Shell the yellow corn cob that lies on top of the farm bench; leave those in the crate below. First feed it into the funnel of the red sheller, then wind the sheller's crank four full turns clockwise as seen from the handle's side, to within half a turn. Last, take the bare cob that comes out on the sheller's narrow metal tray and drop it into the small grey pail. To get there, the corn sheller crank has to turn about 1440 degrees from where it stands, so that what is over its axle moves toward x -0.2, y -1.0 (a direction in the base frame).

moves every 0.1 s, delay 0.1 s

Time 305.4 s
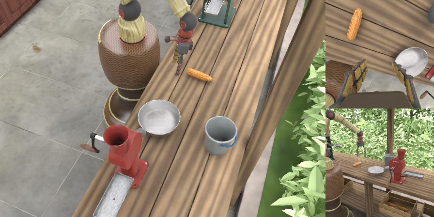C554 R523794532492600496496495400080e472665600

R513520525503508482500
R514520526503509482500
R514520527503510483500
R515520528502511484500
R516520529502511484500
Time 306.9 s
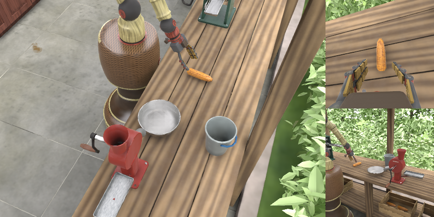C554 R542820565548587489452515414080e461677615

R499500500500500500482
R501506500
R505513499
R508521498
R510526498
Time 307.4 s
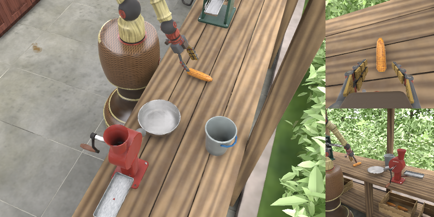C554 R544824564548587489452515414075e464682612

R508526498
R504521499501500499500
R501517500
R500514500
R500508500
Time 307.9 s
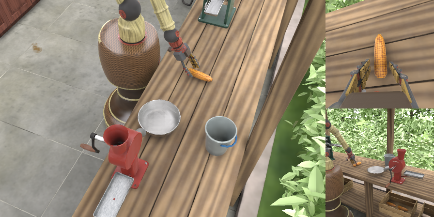C554 R547836563548587490452516414062e468692610

hold
hold
R498499501500500500460
R499499501500500500460
R499499500500500500460
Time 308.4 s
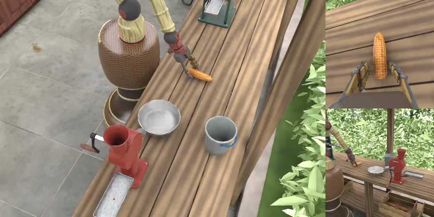C554 R547838564548587490452516414062e468693610

hold
hold
R499498500500500500460
R499498500500500500460
R499499500500500500460
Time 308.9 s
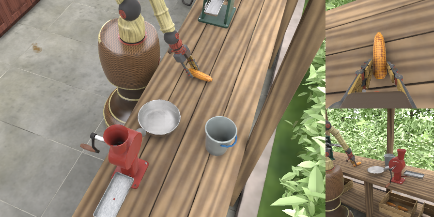C554 R547838563548587490452516414044e468693610

R499499500500500500490
R499499500500500500490
R499499500500500500490
hold
hold
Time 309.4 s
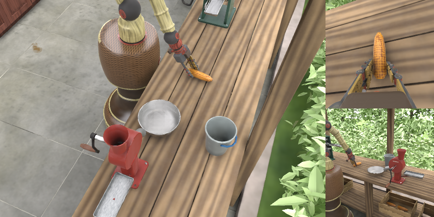C554 R547838563548587490452516414042e468693610

hold
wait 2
R500490500500501500500
R500480498501502499500
R499467492503504498500
R496461486505507497500
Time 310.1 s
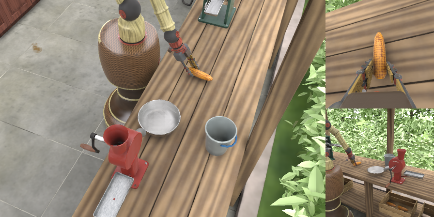C554 R547833563548587490450517415042e467687610

R493460479507511495500
R491464475509514494500
R489468472510516494500
R488472471510516494500
R487475471510515493500
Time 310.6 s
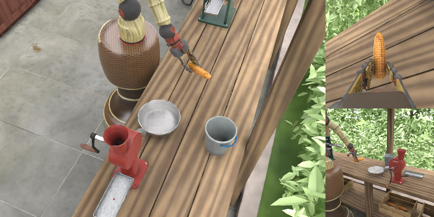C554 R543815551554584491435534432042e463677610

R486476471510515493500
R485476471510516493500
R484476471510515494500
R483475470510515493500
R483475470510515493500
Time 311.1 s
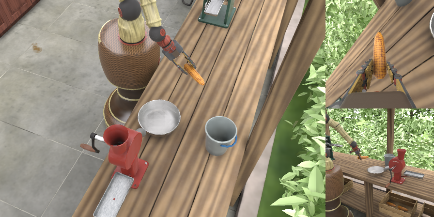C554 R535803536561578491426553459042e461673607

R483474469510515493500
R482473469510515493500
R482471468510515493500
R482469468510514493500
R482469467510514493500
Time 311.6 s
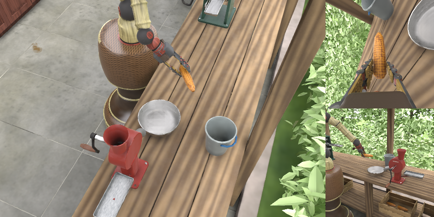C554 R526789519568572488427568491042e459671603

R481469466511514493500
R481468466511514493500
R481468466511514493500
R482468466511514493500
R482468465511514493500
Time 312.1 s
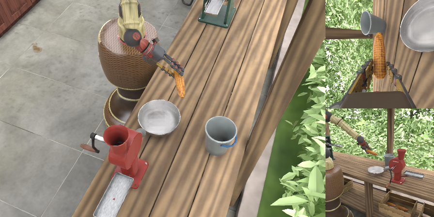C554 R517773501574566484438575524042e457669596

R482468465510515493500
R481469466510515493500
R481469467510514493500
R480469467510514493500
R480469467510515492500
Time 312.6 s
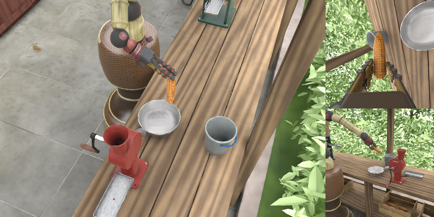C554 R507758482576561478457573553042e455668589

R480469468510515492500
R479469469510514492500
R479469469510514492500
R478469469510514492500
R479469469510514491500
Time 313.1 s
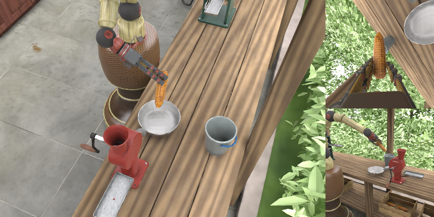C554 R496743465578555469483565574042e452668583

R478469469510514491500
R478470469510514491500
R477470468509514491500
R476471468509514491500
R476473468510514491500
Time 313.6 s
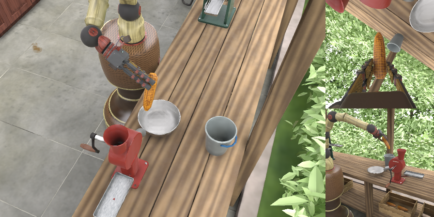C554 R485728447577550460512549586042e448670575

R475474467510515491500
R476476467510515491500
R475478466509514491500
R474481466509514491500
R473485465509515491500
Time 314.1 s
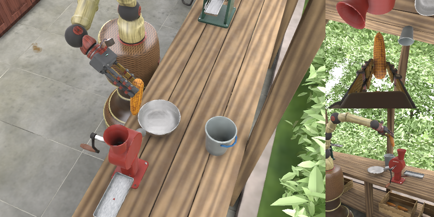C554 R472716429574546451540528587042e443675564

R473490465510515492500
R472494465509515492500
R473499466508514493500
R476502470507513494500
R481503477505511496500
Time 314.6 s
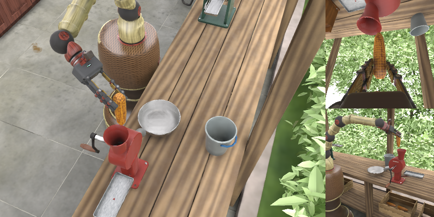C554 R459714410566546441564506577042e438683552

R487503485503508497500
R493500494
hold
R499497502500501500500
hold
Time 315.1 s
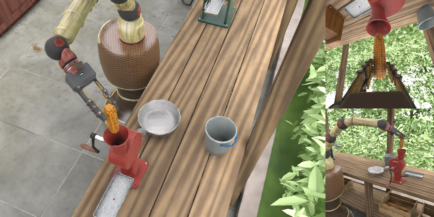C554 R454715404562547437571500571042e437685549

hold
R500499501
hold
R500497502
hold
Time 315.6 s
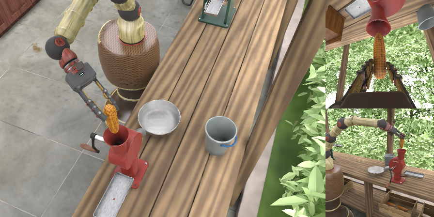C554 R454716404562547437571500570042e437685549

hold
R499498503
hold
hold
R500506501
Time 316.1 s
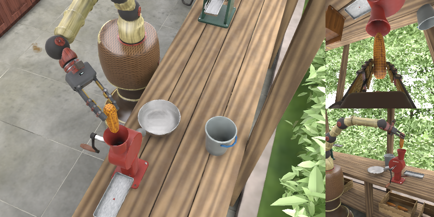C554 R454715404562547437571500570042e437685550

R501516500
R502526499
R502530499499500500500
R501531501
R500529502
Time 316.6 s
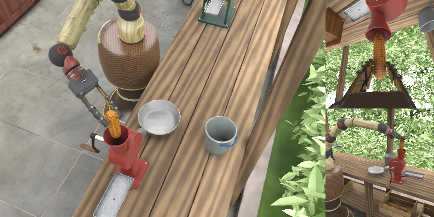C554 R455727403562547437571501570042e437686549

R500527502
R500526501
R500524501
R500520502500500500518
R499511502
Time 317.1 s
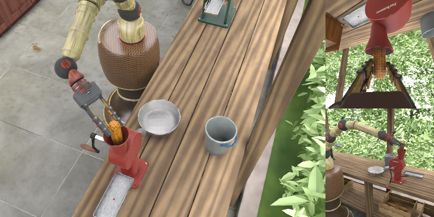C554 R455742403562546437571501570042e437689547

hold
hold
hold
hold
hold
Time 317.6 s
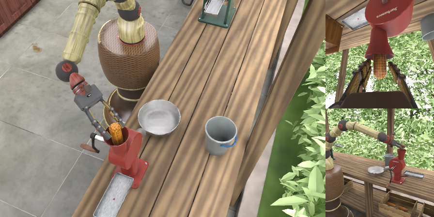C554 R455744403562547437571501570060e437689547

hold
R500498502
hold
R500497502
hold
hold
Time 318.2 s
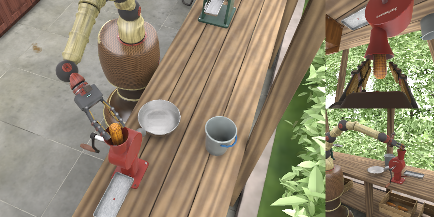C554 R455744403562547437571501570060e437689547

hold
R494494507
R489490515500499500520
R485486527499497502500
R487487536498495505500
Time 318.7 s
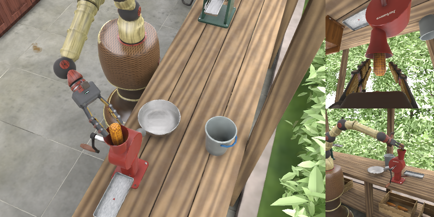C554 R451741409562547438570502571060e436686551

R497493543496491508500
R508501547495488511500
R516508546494486512500
R519511544494485512500
R522516542495484512500
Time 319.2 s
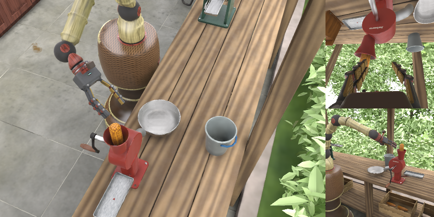C554 R455742431565552445553521582080e439676565

R524519541495484512500
R526522539495485512500
R528525538495485512500
R530528536495484511500
R530530534495484511500
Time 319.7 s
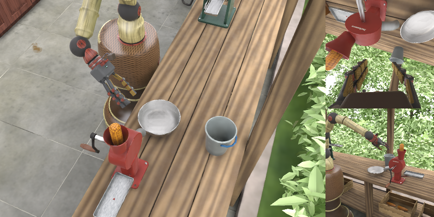C554 R468755451566561457523538589080e445672575

R530532532495484511500
R530531533495485511500
R529532534495485511500
R528530535495484511500
R527529535495484510500
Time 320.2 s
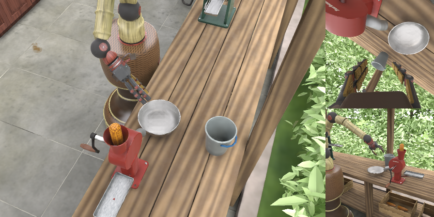C554 R484772467563571468489548587080e451671580

R526528535494484509500
R525527535494484509500
R525527535495485510500
R525526534494485510500
R525526534494484509500
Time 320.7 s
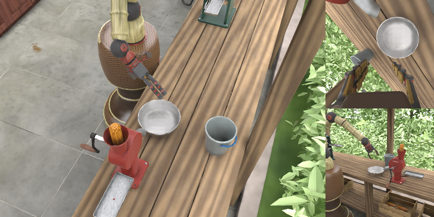C554 R498788485557579477457552574080e456671585

R524524533494484509500
R523524532494484509500
R523525531494484509500
R522526530494485509500
R519527528494486508500
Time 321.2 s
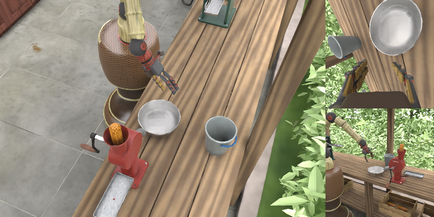C554 R511802501549586483430550552080e462672588

R516527525495487506500
R510524518497491504500
R505519510498495502500
R501510504
R499502502500500500500
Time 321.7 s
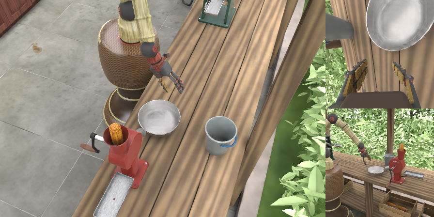C554 R517814508545588485420547538080e465676586

hold
hold
hold
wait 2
R499498500
hold
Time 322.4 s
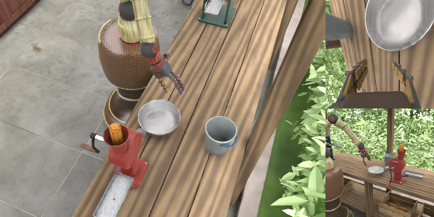C554 R516814508545588485421547539080e465676586

hold
hold
R499507500
R499518498
R499531496500501500500
R497537493
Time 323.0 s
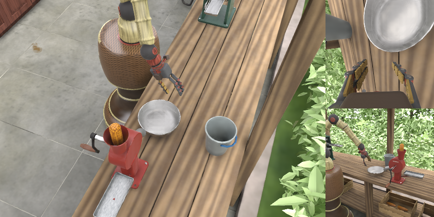C554 R516819507545588485421547539080e467680581

R492533488
R487524482499501500500
R482512477
R479504475
R478499473
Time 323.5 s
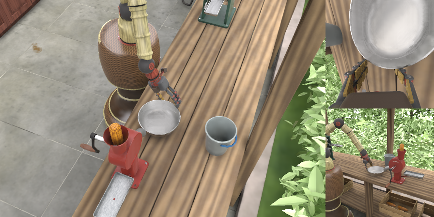C554 R511833498545588484421547540080e466688569

R479498473
R479498472
R479498473
R482498477
R485498482
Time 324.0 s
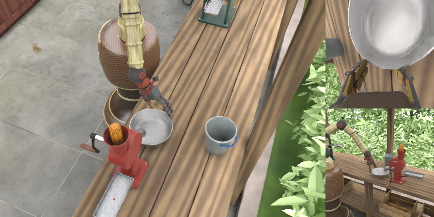C554 R500832483544588484421547540080e462692560

R492498491
hold
R499498501
hold
hold
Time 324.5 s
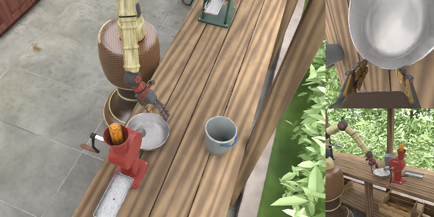C554 R497832480544588484421547540080e461692559

hold
R501490503500500500480
R502481504499499501500
R499470503497496502500
R494467501495492502500
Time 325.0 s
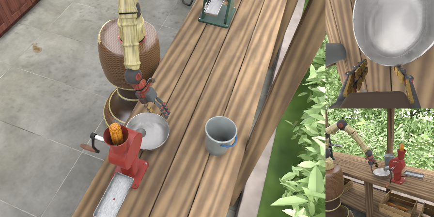C554 R497826481543589483420546537080e461688563

R486472495492489503500
R479484490490486505500
R475494486490485505500
R473499485490485506500
R472500486489486506500
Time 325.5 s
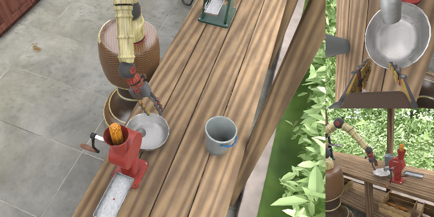C554 R487819475541589479410543509060e457686566

R471498488489486506500
R469496490489485506500
R468494490490485507500
R468492491490486507500
R468490492490486507500
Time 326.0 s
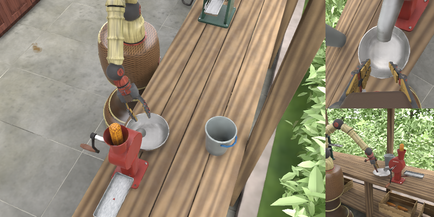C554 R471817469537588472408532477060e451688567

R467490492489486508500
R465491492489487509500
R464494490490487509500
R463496486490487509500
R461501484490487510500
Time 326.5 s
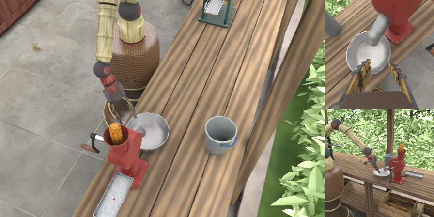C554 R453814463532588465414511450060e446689568

R460503483490488510500
R459503483490488511500
R459504483491488511500
R460504484491487511500
R460503486491487511500
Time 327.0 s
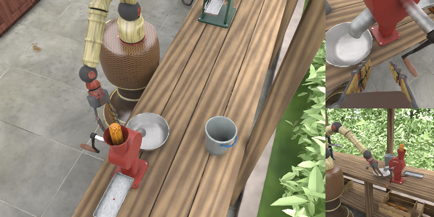C554 R432817453525587457429486431060e439695564

R460502488491487511500
R461500489491487511500
R462499490492487511500
R463499491492487511500
R466502491492488510500
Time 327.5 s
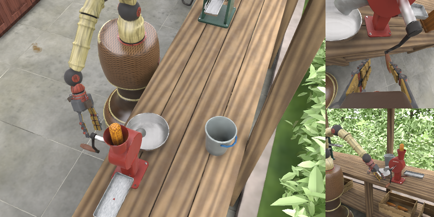C554 R411818447520584450452464420060e431702563

R472504490493490509500
R481507489495493507500
R491510490497496504500
R497507494
R500501499499500501500
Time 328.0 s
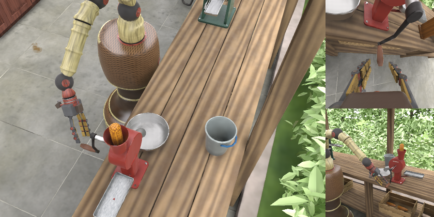C554 R402823442519582446466454418060e427709559

hold
hold
hold
hold
R501499500
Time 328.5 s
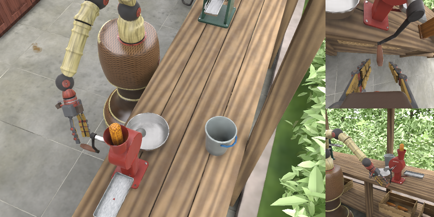C554 R402822442518582445466453419060e427709560

hold
R502499501
hold
hold
hold
R501505496500500500490
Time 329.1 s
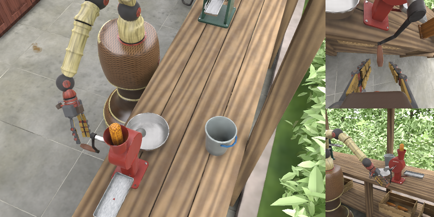C554 R402822442518582445466453419060e427709560

R502514490
R505525484
R507531479
R508534477
R508535476
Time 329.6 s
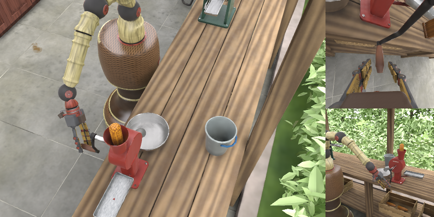C554 R405836433518582446466454418050e426719550

R509535477
R509533479499500501460
R507526483499500501460
R505519488499500500460
R502508494499500500460
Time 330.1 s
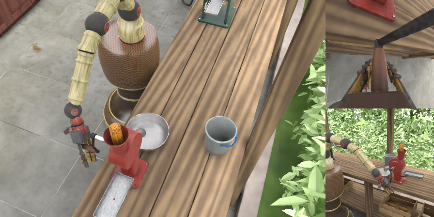C554 R408852422518582446466454418031e426734540

R501501498
hold
hold
hold
hold
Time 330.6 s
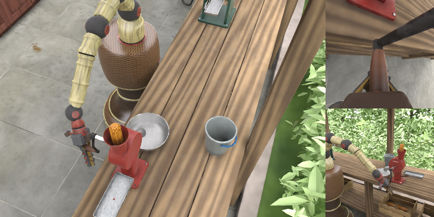C554 R409853422518582446466453418000e426735539

hold
hold
hold
R500498502
hold
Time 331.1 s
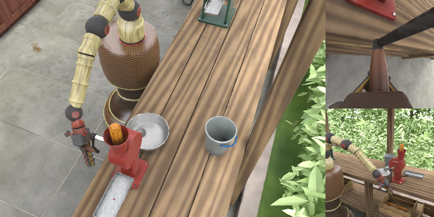C554 R409853422518582445466453418000e426735539

R499497502
hold
R500498501
hold
R502498503
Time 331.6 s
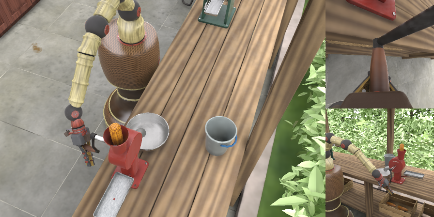C554 R408853422518582445466453418000e426735540

R508497517
R515495532
R521487546500500500500
R523477552
R522467551
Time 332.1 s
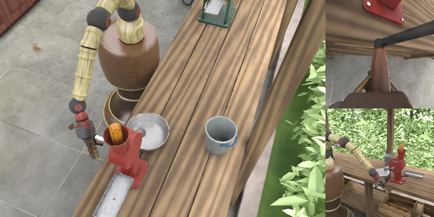C554 R415849437519582447466454418000e430725551

R519462546
R516455538
R513449531
R510442524
R506437516
